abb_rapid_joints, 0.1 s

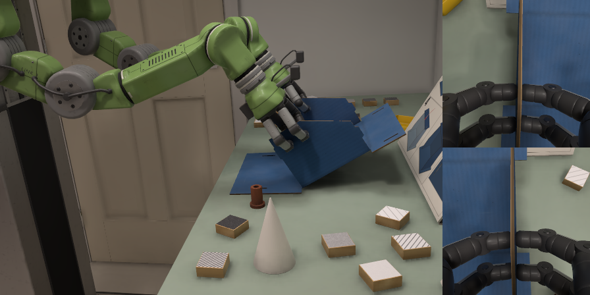R joints -11 -13 62 60 20 -88 127, 630 -115 103, 57 1 -82, 1 -100 0, 0, tips 18 -9 127, 18 6 128, -18 6 126, -18 -9 128. L joints -15 -12 62 58 17 -89 131, 630 89 103, 57 0 -82, 1 -100 0, 0, tips 18 9 127, 18 -6 127, -18 -6 126, -18 9 128. Torso joints 707. Base. Camera 673 -981 397, -22 92 -32, 97 20 -9
T_ROB_R: MoveAbsJ [-11.4,-13.2,62.0,60.0,19.6,-88.4,126.6], vmax, fine, tool0;
T_ROB_R: g_MoveTo 0.0;
T_ROB_R: Set_thumb [18.4,-8.9,126.9];
T_ROB_R: Set_index [18.4,5.8,127.6];
T_ROB_R: Set_middle [-18.4,6.0,126.0];
T_ROB_R: Set_ring [-18.4,-9.3,128.4];
T_ROB_L: MoveAbsJ [-15.1,-11.6,61.7,58.3,17.1,-88.8,131.4], vmax, fine, tool0;
T_ROB_L: g_MoveTo 0.0;
T_ROB_L: Set_thumb [18.4,9.0,126.7];
T_ROB_L: Set_index [18.4,-5.9,127.3];
T_ROB_L: Set_middle [-18.4,-6.3,125.9];
T_ROB_L: Set_ring [-18.4,9.0,128.4];
Set_torso [707.2];
Set_base [0.0,0.0,0.0];

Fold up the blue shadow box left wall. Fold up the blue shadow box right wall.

T_ROB_R: MoveAbsJ [-12.3,-18.8,57.7,67.3,10.7,-72.5,123.0], vmax, fine, tool0;
T_ROB_R: Set_thumb [18.4,-1.3,122.4];
T_ROB_R: Set_index [18.4,-12.1,111.3];
T_ROB_R: Set_middle [-18.4,-10.0,114.7];
T_ROB_R: Set_ring [-18.4,10.8,113.4];
T_ROB_L: MoveAbsJ [-16.4,-17.2,57.4,65.7,6.9,-73.1,128.6], vmax, fine, tool0;
T_ROB_L: Set_thumb [18.4,0.3,121.7];
T_ROB_L: Set_index [18.4,10.9,113.2];
T_ROB_L: Set_middle [-18.4,8.7,115.9];
T_ROB_L: Set_ring [-18.4,-9.0,114.4];
Set_base [-0.1,-0.1,0.0];
